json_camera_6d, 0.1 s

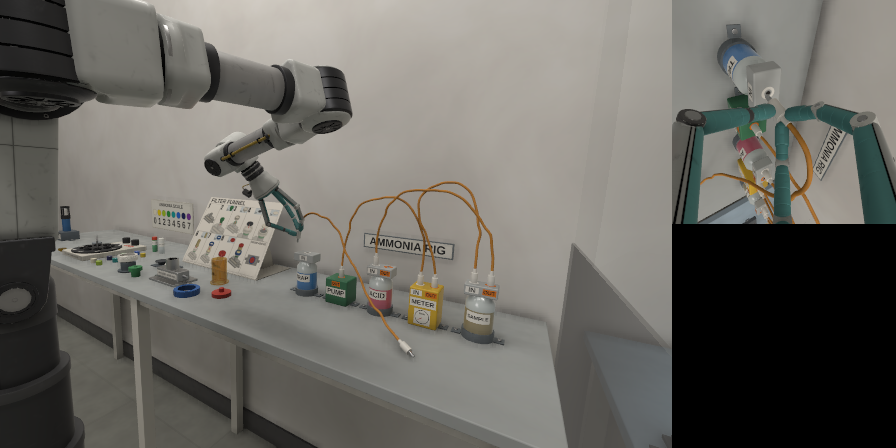R -116 15 960, 54 75 39, 69 -65 30, 10, tips 0 -17 199, 8 3 197, -9 2 197. Base. Camera 358, 3 -99 -14
{"arm": {"position": [-0.116, 0.015, 0.960], "rotation": [-0.476, -0.108, 0.873, 0.695, -0.655, 0.298], "gripper": 0.010, "thumb": [0.000, -0.017, 0.199], "index": [0.008, 0.003, 0.197], "middle": [-0.009, 0.002, 0.197]}, "base": [0.000, 0.000, 0.000]}

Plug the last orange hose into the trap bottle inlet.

{"arm": {"position": [-0.100, 0.024, 0.965], "rotation": [-0.493, 0.045, 0.869, 0.564, -0.744, 0.358], "gripper": 0.000, "thumb": [0.000, -0.016, 0.199], "index": [-0.002, 0.001, 0.193], "middle": [0.002, 0.000, 0.193]}, "base": [0.000, 0.000, 0.000]}
